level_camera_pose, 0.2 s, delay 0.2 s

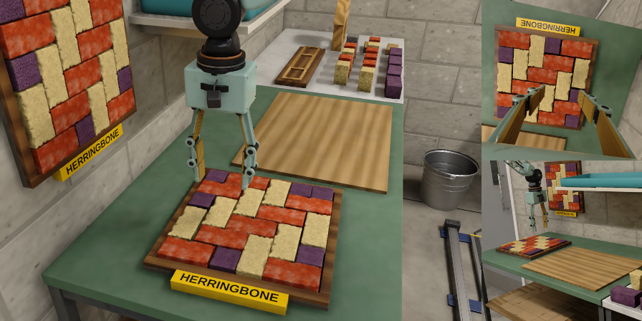R -35 486 746, 0 100 0, -96 0 27, 90. Base. Camera 622, 0 52 85, 100 -1 0
R491622436500600500404500527090 B500500500

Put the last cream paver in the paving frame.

R498607435500600500404500527100
